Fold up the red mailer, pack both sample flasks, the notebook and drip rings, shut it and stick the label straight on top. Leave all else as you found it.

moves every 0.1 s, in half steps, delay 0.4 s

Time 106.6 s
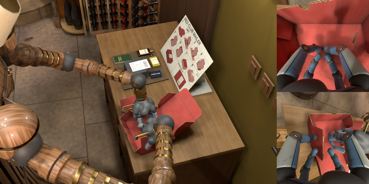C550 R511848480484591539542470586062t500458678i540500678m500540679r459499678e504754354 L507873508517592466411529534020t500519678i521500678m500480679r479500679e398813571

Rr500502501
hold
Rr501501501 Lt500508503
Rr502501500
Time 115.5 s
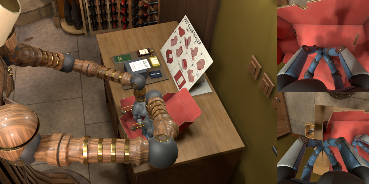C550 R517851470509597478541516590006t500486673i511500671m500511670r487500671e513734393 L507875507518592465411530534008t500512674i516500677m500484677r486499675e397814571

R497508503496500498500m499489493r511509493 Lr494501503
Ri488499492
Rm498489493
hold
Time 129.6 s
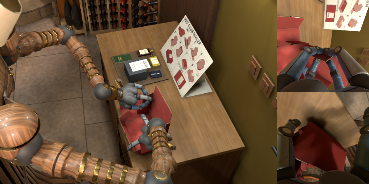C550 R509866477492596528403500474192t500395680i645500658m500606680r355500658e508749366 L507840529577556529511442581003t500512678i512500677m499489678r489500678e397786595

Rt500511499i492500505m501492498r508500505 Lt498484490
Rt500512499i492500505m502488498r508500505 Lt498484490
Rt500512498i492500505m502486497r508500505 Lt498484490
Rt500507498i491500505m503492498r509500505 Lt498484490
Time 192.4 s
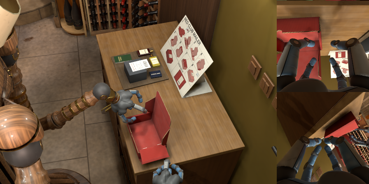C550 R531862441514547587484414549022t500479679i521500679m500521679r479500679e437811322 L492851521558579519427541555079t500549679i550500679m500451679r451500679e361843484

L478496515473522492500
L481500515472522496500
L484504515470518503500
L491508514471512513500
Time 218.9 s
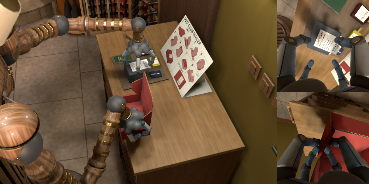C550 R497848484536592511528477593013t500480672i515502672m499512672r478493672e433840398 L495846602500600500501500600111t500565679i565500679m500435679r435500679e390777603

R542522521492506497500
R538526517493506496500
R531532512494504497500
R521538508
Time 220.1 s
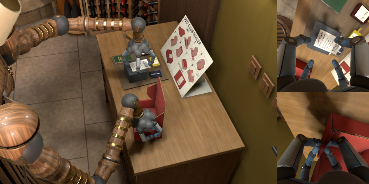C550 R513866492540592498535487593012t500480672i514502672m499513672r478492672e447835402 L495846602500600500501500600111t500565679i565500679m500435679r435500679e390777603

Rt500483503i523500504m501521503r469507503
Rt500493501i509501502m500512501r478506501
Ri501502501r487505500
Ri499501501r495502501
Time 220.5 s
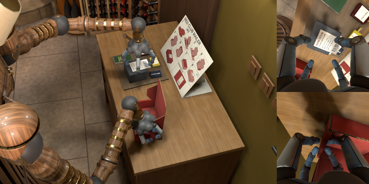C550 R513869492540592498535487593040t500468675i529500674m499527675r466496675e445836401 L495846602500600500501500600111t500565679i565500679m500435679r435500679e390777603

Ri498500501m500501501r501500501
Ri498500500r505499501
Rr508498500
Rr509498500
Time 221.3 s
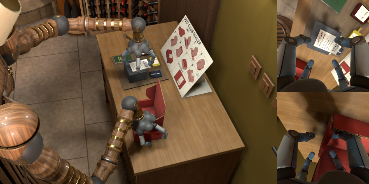C550 R513869492540592498535487593080t500450678i550500679m500550679r437503679e445836401 L495846602500600500501500600111t500565679i565500679m500435679r435500679e390777603

hold
hold
hold
hold
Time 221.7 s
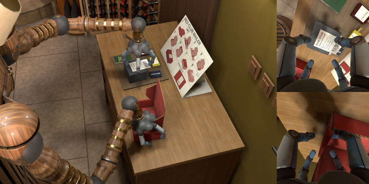C550 R513869492540592498535487593079t500450678i550500679m500550679r447500679e445836401 L495846602500600500501500600111t500565679i565500679m500435679r435500679e390777603

Rr499500500 L499498499
R501498499
Rr498500500
R499498499
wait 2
R494482497
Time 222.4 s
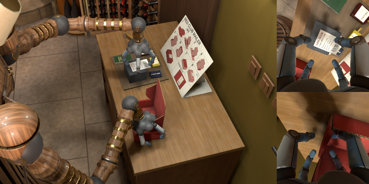C550 R514869492540592498535487593079t500450678i550500679m500550679r449500679e445835401 L495846602500600500501500600111t500565679i565500679m500435679r435500679e390777603

R490462495
R487452495
R486450494501500501500r499500501
R479444489506498503500
R471436486510494502500
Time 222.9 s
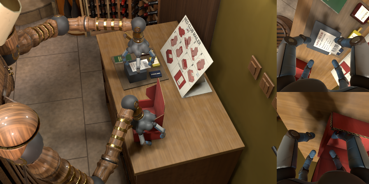C550 R513867492540592498535487593079t500450678i550500679m500550679r448500679e446835402 L495846602500600500501500600111t500565679i565500679m500435679r435500679e390777603

R465430480513490502500e495504486
R463430477515490505500
R474454484510494505500r501501500
R489484494
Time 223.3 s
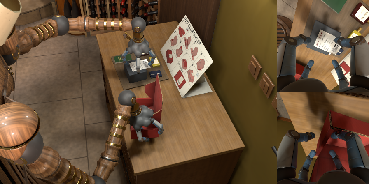C550 R509855491539592502533484593079t500450678i550500679m500550679r447500679e447835402 L495846602500600500501500600111t500565679i565500679m500435679r435500679e390777603

Rr501501499
hold
hold
hold
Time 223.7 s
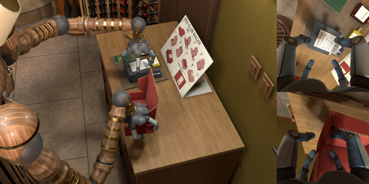C550 R503843488537592512528477593079t500450678i550500679m500550679r447500679e444836399 L494846602500600500501500600111t500565679i565500679m500435679r435500679e390777603

R514524503496504498500 L476496457503512497500t500496500i496500500m500504500r504500500
R528550512489508497500 L453498418504526493500t500490500i491500500m500509500r510500500
R531560515487508495500 L444498405507530490500t500488500i488500500m500512500r512500500
R529558514490508495500 L444498405506530492500t500488500i488500500m500512500r512500500e452518504
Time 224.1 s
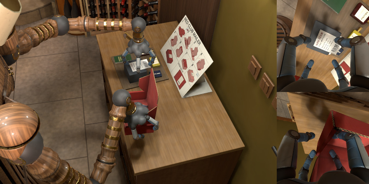C550 R503843488536592511528478593079t500450678i550500679m500550679r448500679e445836399 L495846602500600500501500600111t500565679i565500679m500435679r435500679e390777603

R524554508494506497500 L448500401506530495500t500488500i488500500m500512500r512500500
R517548503497502497500 L458500399506528495500t500488500i488500500m500512500r512500500
R513544502 L475502394504526493500t500487500i488500500m500512500r513500500
R510538499 L491506391503526494500t500487500i488500500m500512500r513500500
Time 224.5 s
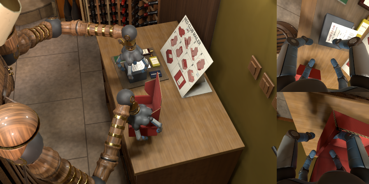C550 R509854491539592501533485593079t500450678i550500679m500550679r448500679e447835401 L485846586506600504519495598091t500555679i556500679m500444679r444500679e380781603

R506532497r500499500 L507508393504522496500t500487500i488500500m500512500r513500500
R504524499 L519508395504520496500t500487500i488500500m500512500r513500500
R501512499500500500500 L522508395503520497500t500488500i487500500m500512500r513500500
L525508398502518496500t500494500i487500500m500512500r508500500
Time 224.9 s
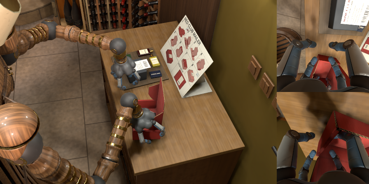C550 R513865492540592498535487593079t500450678i550500679m500550679r448501679e447835402 L478847564513599507539488592062t500539679i542500679m500458679r459500679e374785603

L533514409503514494500t500496499i494500499m500506499r507500499
L542522425502512496500i495500499m500506499
Rr500500501 L553528451t500495498i495500497m500504497r506500497
L558532474t500499500i498500500m500502500r502500500
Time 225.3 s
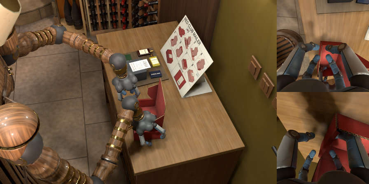C550 R514869492540592498535487593079t500450678i550500679m500550679r448500679e445836402 L483849541517598508552484584032t500523679i528500679m500472679r474500680e386788598

L550542489t500498499i496500498m500504498r505500498
L535552497t500495497i491500495m500509496r510500495
L523558501500500497500t500501500i501500500m500499500r500499500
L515558505t500503502i504500503m500497503r496500503
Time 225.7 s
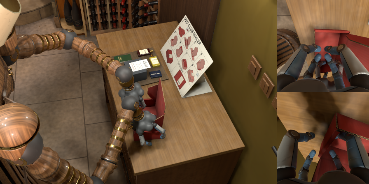C550 R513869492540592498535487593079t500450678i550500679m500550679r448500679e445836402 L493855527519598508557482580021t500519678i520500678m500479677r480500678e400790591

L510546505i506500504r493500504
Rr501501499 L504532502m500498502
L503526500
L501522499
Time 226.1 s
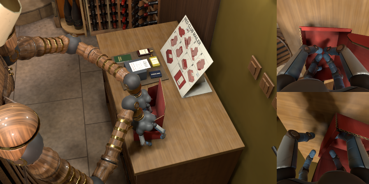C550 R514869492540592498535487593079t500450678i550500679m500550679r448500680e445836402 L501867526519598508558482580015t500518677i516500676m500483676r485500676e405794585

L500514500
Rr499500500
Lm501497502
Li502499502m501496503
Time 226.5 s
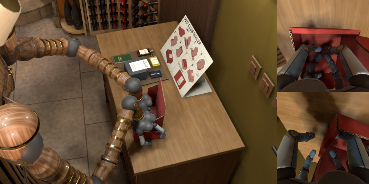C550 R514869492540592498535487593079t500450678i550500679m500550679r449500679e445836402 L503874527520598508557482580020t500521679i520500678m500481678r479500679e405797583

Ri501499500 Li503499502m502495503
Li503498502m502494503
R499494499 Li504498502
R501488499 L500512500m502493504
R500480500 L497514500
R499478499r499499500e518492499 Li504498503m502492504
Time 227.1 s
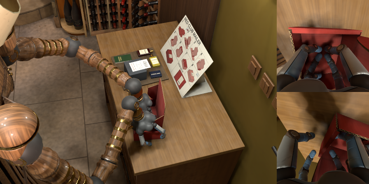C550 R513869492540592498535487593079t500450678i549500679m500550679r448500679e445836402 L503874527520598508557482580019t500521679i519501678m499482677r479500679e405797583

R496478498 Li505498503
R494474497 L500514500m502490505
R493472498r501500500 Li506497504
R490472498r503500500 Li506497504m502489505
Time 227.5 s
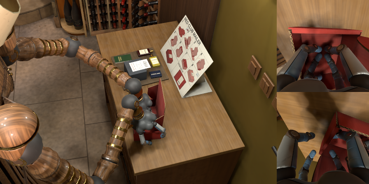C550 R514866492540592498535487593079t500450678i550500679m500550679r448500679e446835402 L502874527520598508557482580019t500521679i519501678m499482677r479500679e405797583

R493478498 Li507497504
Lm503489506
Lm503489506
Li508498504m503488506
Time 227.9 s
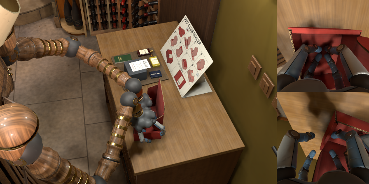C550 R512861492540592498535487593079t500450678i550500679m500550679r448500679e449834402 L503874527520598508557482580020t500521679i519500678m499482677r479500679e405797583

Li508498504
R488482492504500502500t500504500i495500500m500495499r504500500 Li508498504m502487506
R469454485511500506500
R461438479518500511500t500509500i490500500m500490500r509500500 Li509498504m502486506
R463440472524502514500t500511500i488500500m500489500r511500500
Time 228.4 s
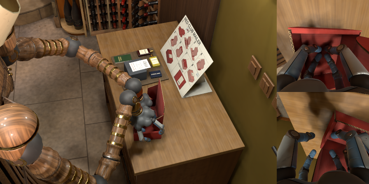C550 R512859492540592498535487593079t500450678i550500679m500550679r450500679e449834403 L503874527520598508557482580020t500521679i519500678m500481678r479500679e405797583

R473454468528502515500t500504500i496500500m500497500r504500500 Lm502485506
R487474468529500517500t500506498i489500496m500490496r510500497
R497488467532500517500t500501500i497500500m500498500r502500500 Li510498505
R501494466532500517500t500503501i497500501m500497501r503500501 Lm502484507
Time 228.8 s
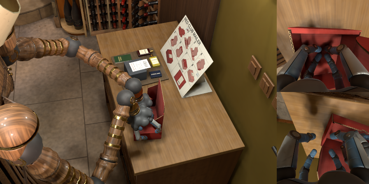C550 R506851489536593506535481592069t500455678i545500679m500545679r455500679e446836401 L503874527520598508557482580020t500521679i519500678m500481678r479500679e405797583

R501496466532500517500r501500502
R501496466533500518500t500508497i487500495m500488495r513500495 Lm502484507
R507496469533502518500t500501500i499500500m500499500r501500500 Li511499504
R512498475532502517500i502500501 Lm502483507
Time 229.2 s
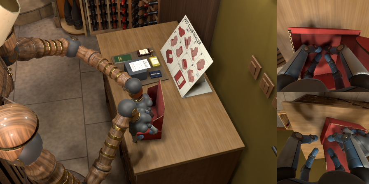C550 R502844483525593527539465585052t500464677i534500677m500535677r464500677e434840397 L503874527520598508557482580021t500521679i520499678m500481678r479500679e405797583

R522500482532500517500
R530500488532500517500 Li511500505
R536500491532500517500 Lm501482508
R538500494532500517500 Lm500482508
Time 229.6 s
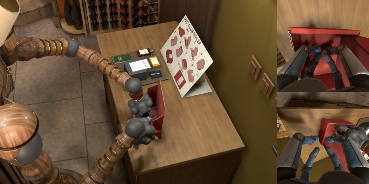C550 R502843477513586550545450574041t500468677i528500676m500529676r471500676e422843395 L503874527520598508557482580021t500521679i520499679m500481678r479500679e405797583

R541500497533500518500 Lm500481508
R541500497533502518500
R538502497533502515500
R538502497533500515500 Lm499480508
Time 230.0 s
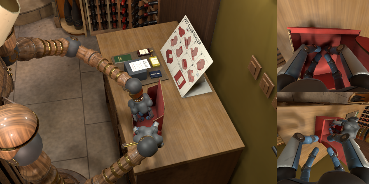C550 R508842475503572569553440560049t500465679i534500679m500534679r465500679e422843393 L503874527520598508557482580021t500521679i521499678m501481678r479500679e405797583

R538502508529500514500
R534502525525502512500e532490487 Li511500505m499479508
R524500529517502509500
Li511501505
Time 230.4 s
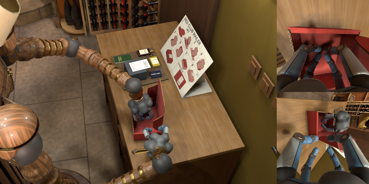C550 R517842475495552585561434544049t500465679i534500679m500534679r465500679e427842390 L503874527520598508557482580021t500521679i521500679m501481678r479500679e405797583

R498500504 Lm498478508
hold
hold
Lm498477509
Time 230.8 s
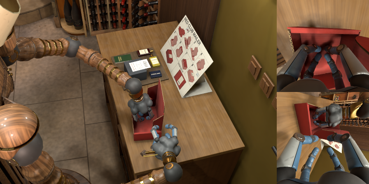C550 R525841479491535593568434531049t500465679i534500679m500534679r465500679e433840387 L503874527520598508557482580021t500521679i521499679m501481678r479500679e405797583

hold
R497500503 Lm498476509
Lm497476509
hold
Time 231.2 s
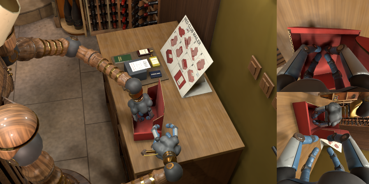C550 R525841479491534593568434531049t500465679i534500679m500534679r465500679e433840387 L503874527520598508557482580021t500521679i520499679m501481678r479500679e405797583

R499500501 Lm497475509
Li512502506
R498500504
R496498520 Lm497474509
R494498538 Li512502505
R493500542
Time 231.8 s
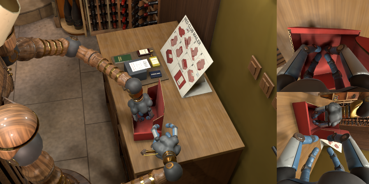C550 R525842480491534593568434531049t500465679i534500679m500534679r465500679e433840387 L503874527520598508557482580021t500521679i520499679m501481678r479500679e405797583

R493500537 Li513503505
R495500532 Lm497474509
R497500532i501501500 Lm497473509
R496500534 Li513503505
